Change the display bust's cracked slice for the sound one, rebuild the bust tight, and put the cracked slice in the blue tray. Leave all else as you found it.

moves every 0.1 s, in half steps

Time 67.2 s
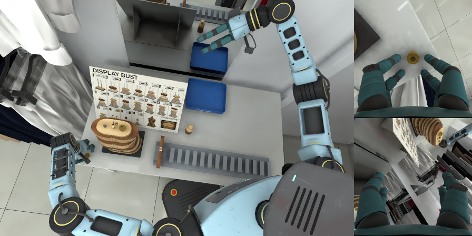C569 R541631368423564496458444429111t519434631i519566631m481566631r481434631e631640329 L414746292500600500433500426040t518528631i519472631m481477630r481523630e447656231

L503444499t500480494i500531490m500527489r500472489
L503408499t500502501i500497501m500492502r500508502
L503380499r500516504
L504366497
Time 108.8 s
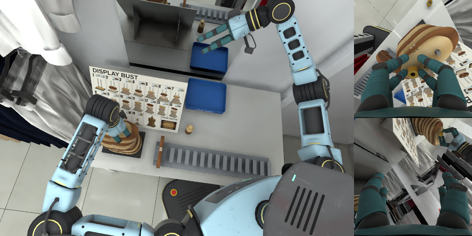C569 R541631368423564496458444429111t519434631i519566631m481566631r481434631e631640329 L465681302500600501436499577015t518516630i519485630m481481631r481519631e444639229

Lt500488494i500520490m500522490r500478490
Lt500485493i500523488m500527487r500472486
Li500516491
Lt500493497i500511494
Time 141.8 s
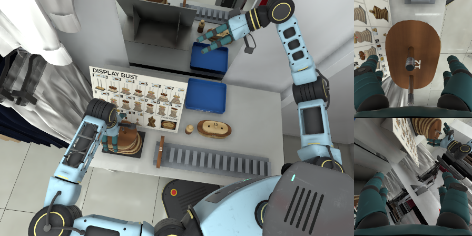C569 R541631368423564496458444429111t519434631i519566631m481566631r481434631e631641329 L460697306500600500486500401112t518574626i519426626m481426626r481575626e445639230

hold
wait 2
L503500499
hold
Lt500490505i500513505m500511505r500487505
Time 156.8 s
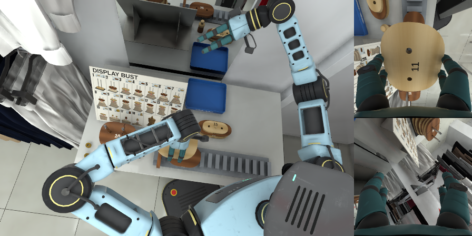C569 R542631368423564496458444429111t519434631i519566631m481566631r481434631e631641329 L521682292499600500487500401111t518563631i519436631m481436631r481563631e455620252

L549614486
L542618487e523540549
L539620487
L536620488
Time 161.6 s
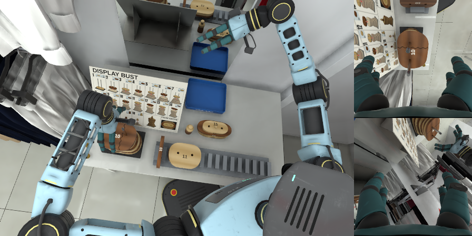C569 R541631368423564496458444429111t519434631i519566631m481566631r481434631e631641329 L461676303501600500487500401112t518580623i519420622m481421623r481579623e446626228

L491492500
hold
hold
L501498498500500500500
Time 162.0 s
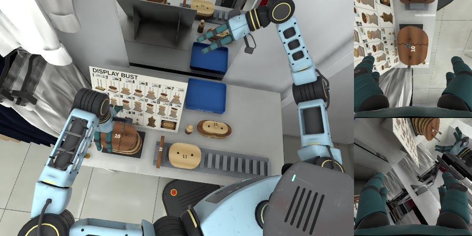C569 R542631368423564496458444429111t519434631i519566631m481566631r481434631e631641329 L459675304500600500486500401112t518580623i519420622m481421623r481579623e446626228

hold
L503504499
L503530499
L504560500
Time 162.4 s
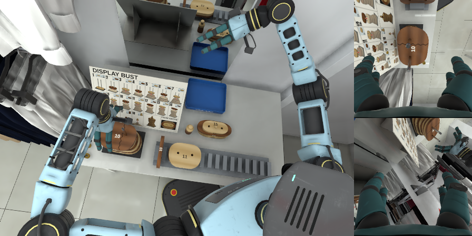C569 R541631368423564496458444429111t519434631i519566631m481566631r481434631e631641329 L459677304500600500486500401112t518580623i519420622m481421623r481579623e446626228

L503588499
L503606499
L501616498
L502616497
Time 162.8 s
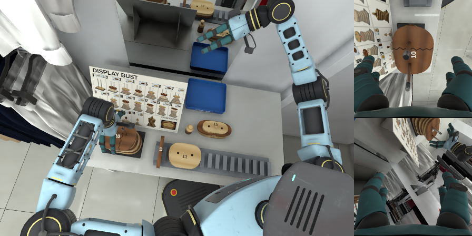C569 R541631368423564496458444429111t519434631i519566631m481566631r481434631e631641329 L459692304500600500486500401112t518580623i519420622m481421623r481579623e445631229

L502596497e499522513
L502568497e500512512
L502538497
L504518497
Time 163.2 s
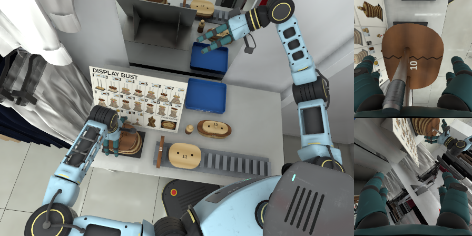C569 R541631368423564496458444429111t519434631i519566631m481566631r481434631e631641329 L459706304500600500486500401112t518580623i519420622m481421623r481579623e445634230

hold
L503500499500500500500
hold
L501498498
Lt500488508i500512508m500511508r500488508
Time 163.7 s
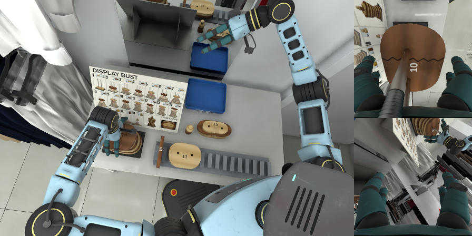C569 R541631368423564496458444429111t519434631i519566631m481566631r481434631e631641329 L460706304500600500486500401112t518580623i519420622m481421623r481579623e445634230

hold
Lt500488507i500512507m500512507r500487507
Lt500490503i500513504m500513504r500488503
Lt500493503i500510504m500512504r500489504
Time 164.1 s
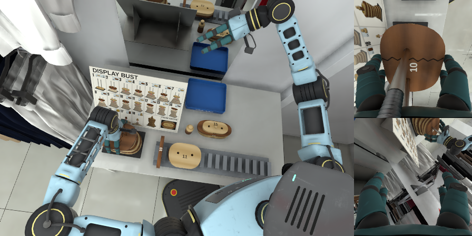C569 R541631368423564496458444429111t519434631i519566631m481566631r481434631e631641329 L460706304500600500486500401112t518566631i519433630m481433630r481566631e445634230

Lt500486504i500521506m500523506r500478506
Lt500476505i500535506m500536506r500464506
Lt500474505i500538505m500539505r500461505
Lm500539505
Lt500476505
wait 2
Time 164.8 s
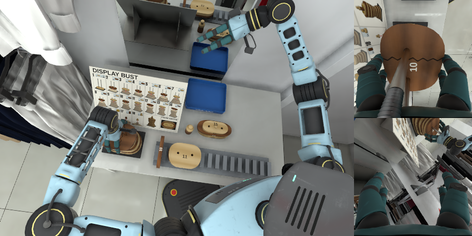C569 R542631368423564496458444429111t519434631i519566631m481566631r481434631e631641329 L460706304500600500486500401112t518564631i519435631m481435631r481564632e445634230

L501474498
L501446498
L503420499
L504410497
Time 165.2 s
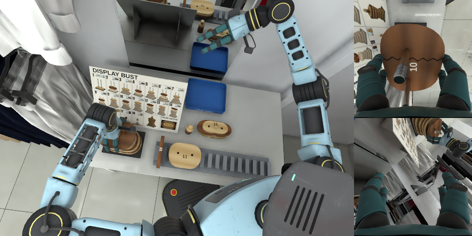C569 R541631368423564496458444429111t519434631i519566631m481566631r481434631e631641329 L459698304500600500486500401112t518564631i519435631m481435631r481564632e445633229

L503408499
L501410498
L500410500
L504410497e506472506
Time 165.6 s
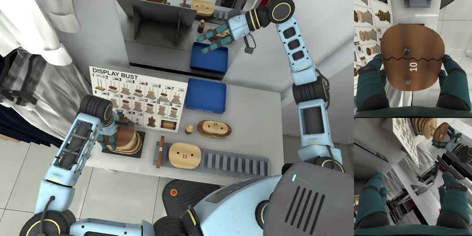C569 R541631368423564496458444429111t519434631i519566631m481566631r481434631e631641329 L459684304500600500486500401112t518564631i519435631m481435631r481564632e445630228

L521412496e508466507
L542420491
L572442485
L598468481
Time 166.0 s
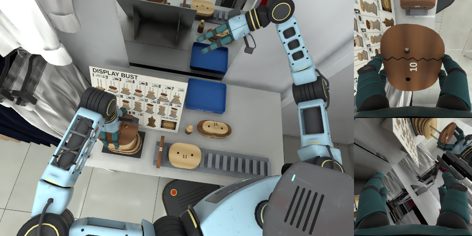C569 R541631368423564496458444429111t519434631i519566631m481566631r481434631e631641329 L466672303500600500486500401112t518564632i519435631m481435631r481564632e446625228

L613488478
L620498477
L621504476
L621512476499498497500e514480537
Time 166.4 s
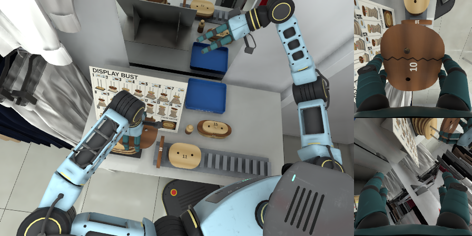C569 R541631368423564496458444429111t519434631i519566631m481566631r481434631e631641329 L485672299499600500486500401112t518564632i519435631m481435631r481564632e447623232

L621524476e517478544
L618534477
L614546476
L608554478
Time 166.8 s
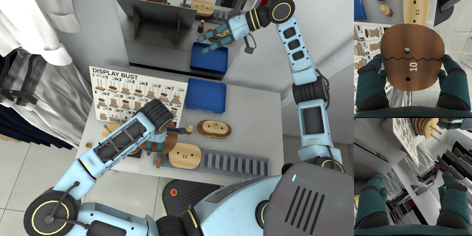C569 R542631368423564496458444429111t519434631i519566631m481566631r481434631e631641329 L503678296499600500487500401112t518564632i519435631m481435631r481564632e450619240

L606560479
L604564478
L604566478
L604568478e548502582
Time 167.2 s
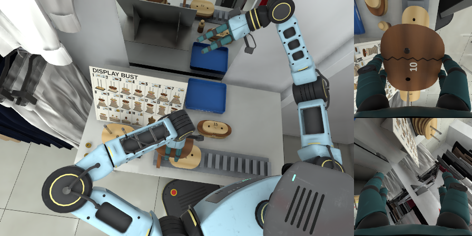C569 R542631368423564496458444429111t519434631i519566631m481566631r481434631e631641329 L519688293499600499487499401112t518564632i519435631m481435631r481564632e455619251

L604568478
L602566477
L602566477
L602566477
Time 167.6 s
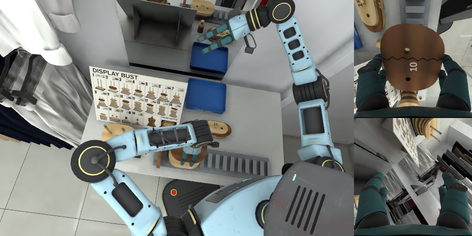C569 R542631368423564496458444429111t519434631i519566631m481566631r481434631e631641329 L535699290499600499487499401112t518564632i519435631m481435631r481564632e466620265

L602566477
L604568478
L604568478e597538568
L603568479e599538560
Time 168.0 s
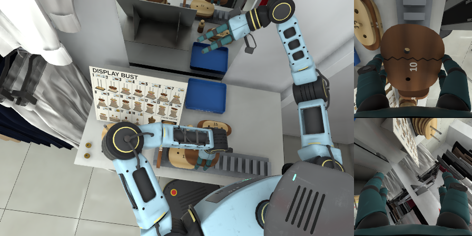C569 R542631368423564496458444429111t519434631i519566631m481566631r481434631e631641329 L552710288499600499487499401112t518564632i519435631m481435631r481564632e480625278

L601566478
L601566478
L602566477
L599568477
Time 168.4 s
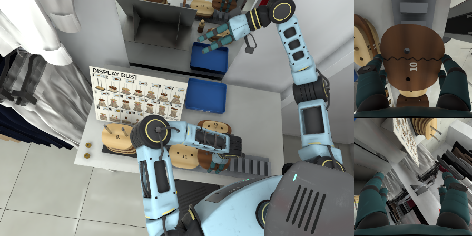C569 R542631368423564496458444429111t519434631i519566631m481566631r481434631e631641329 L568721285499600499487499401112t518564632i519435631m481435631r481564632e497633286

L584578480
L563586485
L538576489e540566502
L518556492e517558498
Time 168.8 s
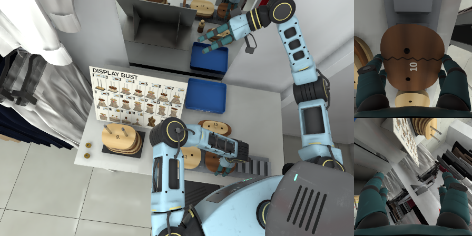C569 R542631368423564496458444429111t519434631i519566631m481566631r481434631e631641329 L578733283499600499487499401112t518564632i519435631m481435631r481564632e510643288

L506540494e497548496
L500532496e496542495
L500522496e493530496
hold
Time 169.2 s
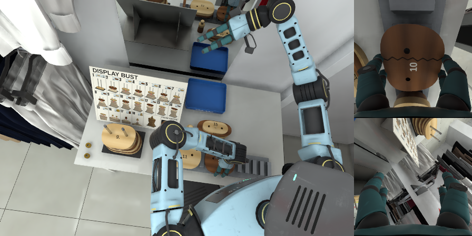C569 R542631368423564496458444429111t519434631i519566631m481566631r481434631e631641329 L578738283500600500487500401112t518564632i519435631m481435631r481564632e510650287

hold
hold
hold
Rt500512500i500488500m500488500r500512500 Lt500488503i500519505m500520505r500482504
Lt500499500i500499500m500499500r500499500
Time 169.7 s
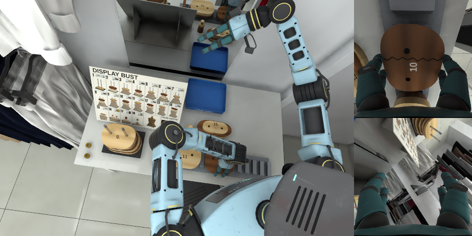C569 R542631368423564496458444429104t519441632i519560632m481560632r481440632e631641329 L578738283500600500487500401112t518564631i519434631m481434631r481564631e509650287

Rt500511500i500489500m500489500r500511500 Lt500502499i500498499m500498499r500502499
Rt500510499i500490499m500490499r500510499 Lt500504498i500496498m500496498r500504498
Rt500511500i500489500m500489500r500511500 Lt500510495i500491495m500491495r500510495
Rt500511500i500489500m500489500r500511500 Lt500516491i500486491m500486491r500515491
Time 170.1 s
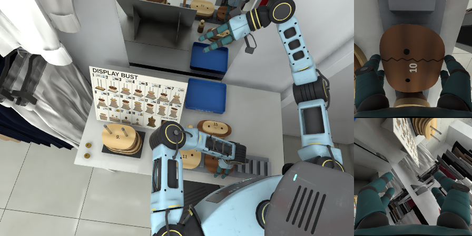C569 R542631368423563496458444429077t519454631i519547631m481547631r481453631e631641329 L578739283500600500487500401112t518572628i519427628m481427627r481571628e509651287

Rt500512500i500489500m500489500r500512500 Lt500511493i500490493m500490493r500512493
Rt500501500i500495500m500494500r500506500 Li500495496m500495496r500507495
Rt500512499i500482498m500482498r500518498 Lr500502498
Rt500504500i500496500m500496500r500504500
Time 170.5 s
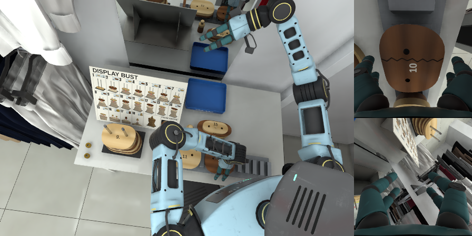C569 R542631368423563496458444429053t519465631i519534631m481534631r481466631e631641329 L578739283500600500487500401112t518580622i519420622m481420622r481580622e509651287

Ri500495500m500495500r500505500
Ri500502500m500503500r500497500
L498490499
L498470499
Ri500501500 L493442501501494498500
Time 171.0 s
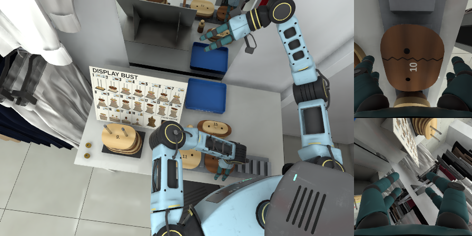C569 R542631368423563496458444429053t519465631i519534631m481535631r481465631e631641329 L578737283500600500487500401112t518580622i519420622m481420622r481580622e509650287

L481412501497484496500
L461394504495470493500
Re497502501 L439388507490454490500e397446484
Re496502503 L422390509487442486500e377448470
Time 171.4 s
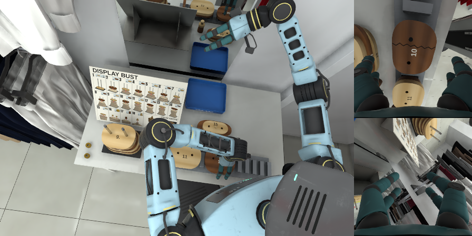C569 R542631368423563496458444429053t519465631i519535631m481535631r481465631e631641329 L574722283504600498500498400112t518580622i519420622m481420622r481580622e499643287

L412392510485436485500
R493514480495506497500 L410392510485432485500
R482544454483516489500 L408392509485432485500
R471572429474524481500 L408394509485432485500
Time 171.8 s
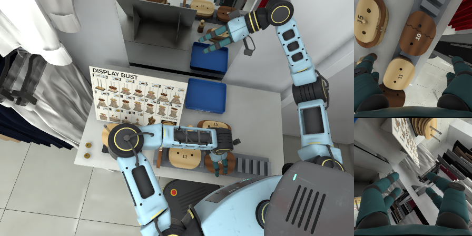C569 R541634366424565496455443431053t519465631i519535631m481535631r481465631e632642329 L560705285515599494535489407112t518580622i519420622m481420622r481580622e478635278

R462590417465528476500 L408394509485432485500
R456600414464530473500 L408394509484432484500
R453604416464530471500e481520501 L409394511484432484500e410472395
R452604418465530469500e471514502 L409394511484432484500
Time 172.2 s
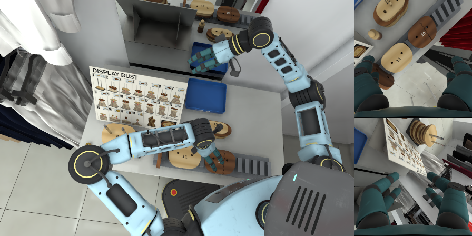C569 R534649353433574495437439452053t519465631i519535631m481535631r481465631e632647329 L545688287526596494565478428112t518580622i519420622m481420622r481580622e460631263

R452604421466530467500 L410394510485432485500
R452604421467530465500 L410394510485432485500
R452604421469528462500 L411392508485432485500
R452604421470528463500 L410392510484432484500
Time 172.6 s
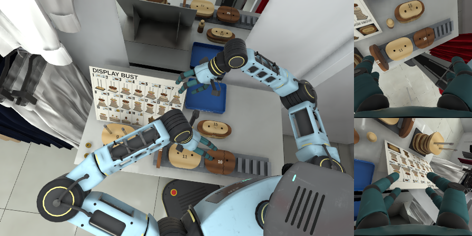C569 R527667341447584490420446475053t519465631i519535631m481535631r481465631e625649329 L531671289536593499585467458112t518580622i519420622m481420622r481580622e450628245

R451604423471526461500 L413392509485432482500
R451604423472526459500 L412394510486432483500
R451604423471524457500 L413394509486432483500
R451604423473522458500 L413394509485432485500
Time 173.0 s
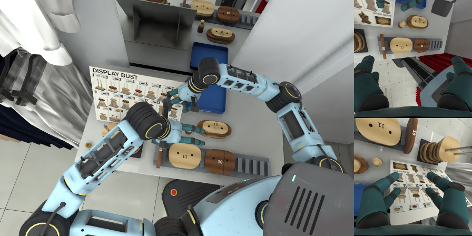C569 R519684328465592482407464495053t519465631i519535631m481535631r481465631e612653328 L517654291544590507590456495112t518580622i519420622m481420622r481580622e446627231

R453606424474520456500 L413392509484432484500
R453606424474520456500 L429410509487444486500e499486465
R453606424475518454500 L454440504491464491500
R463586436480514462500
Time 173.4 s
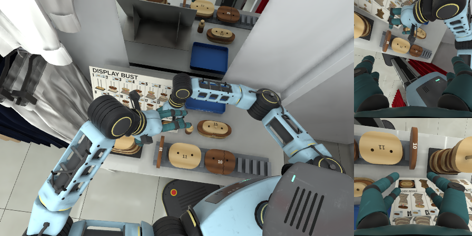C569 R511701316486595471401489510053t519465631i519535631m481535631r481465631e594657322 L505639293547587516583450526112t518580622i519420622m481420622r481580622e445625224

R478554458
hold
hold
R504500497
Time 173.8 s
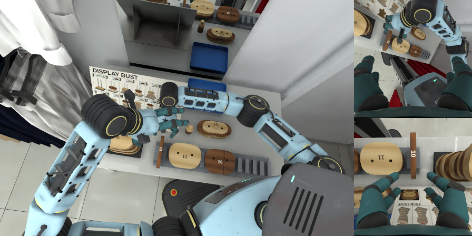C569 R508708311495594466401500513053t519465631i519535631m481535631r481465631e587658317 L504638293547586516582450528112t518580622i519420622m481420622r481580622e446625224

hold
hold
hold
hold
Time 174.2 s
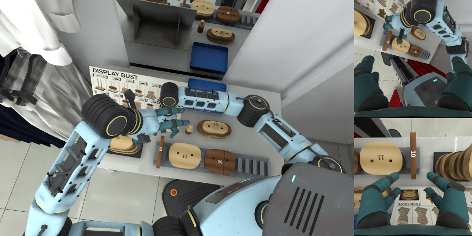C569 R508708311495594466401500513053t519465631i519535631m481535631r481465631e587658317 L504638293548586516582450528112t518580622i519420622m481420622r481580622e446625224

L505500498
R503498502 L507500499
hold
hold
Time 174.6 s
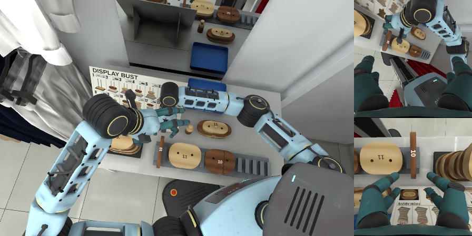C569 R508708311495594466401500513053t519465631i519535631m481535631r481465631e587658317 L504638293547586516582450528112t518580622i519420622m481420622r481580622e446625224

hold
hold
R501530489t500505500i500495500m500495500r500505500
R497562480
R496590470m500495500e487534482
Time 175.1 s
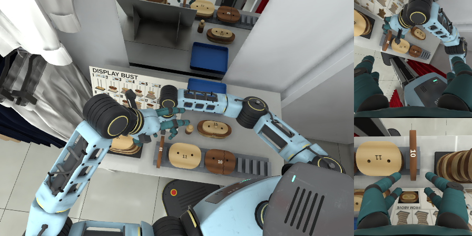C569 R508714309495594466401500513046t519469631i519531631m481532631r481468631e587660316 L504638293547587516582450528112t518580622i519420622m481420622r481580622e446625224

R496598466500500500500t500508498i500487498m500487498r500513498
R499586470t500501500i500499500m500499500r500501500
R500564475t500499500
R502538485500500500500
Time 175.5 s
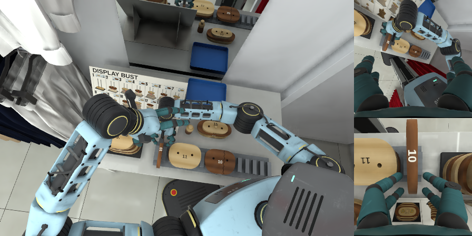C569 R507727305496594466401500513040t519471631i519528631m481529631r481472631e585666313 L504638293547586516582450528112t518580622i519420622m481420622r481580622e446625224

hold
Rt500499500
hold
hold
Rt500505500i500495500m500495500r500505500
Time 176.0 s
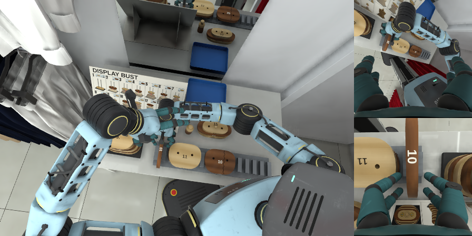C569 R507729304496594466401500513043t519470631i519529631m481530631r481470631e585667312 L504638293547586516582450528112t518580622i519420622m481420622r481580622e446625224

hold
Ri500495500
Rt500505500i500495500m500495500r500505500
Ri500495500m500495500r500505500
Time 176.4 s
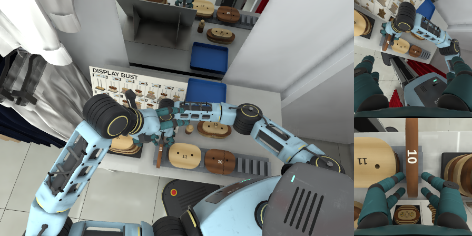C569 R507729304496594466401500513030t519477631i519523631m481524631r481476631e585667312 L504638293547586516582450528112t518580622i519420622m481420622r481580622e446625224

Rt500505500i500495500
Rt500504500i500495500m500496500r500504500
Rt500504500i500495500m500496500r500504500
Rt500504500i500495500m500496500r500504500
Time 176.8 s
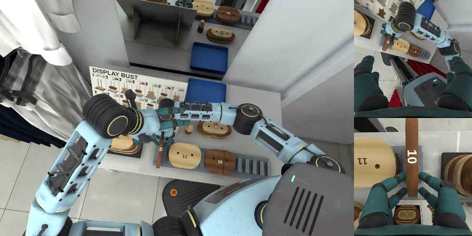C569 R507729304496594466401500513019t519482631i519518631m481519631r481481631e585667312 L504638293547586516582450528112t518580622i519420622m481420622r481580622e446625224

Rt500504500i500495500m500496500r500504500
Rt500504500i500495500m500496500r500504500
Rt500504500i500495500m500496500r500504500
Rt500499500i500501500m500496500r500504500
Rt500499500i500501500m500496500r500505500
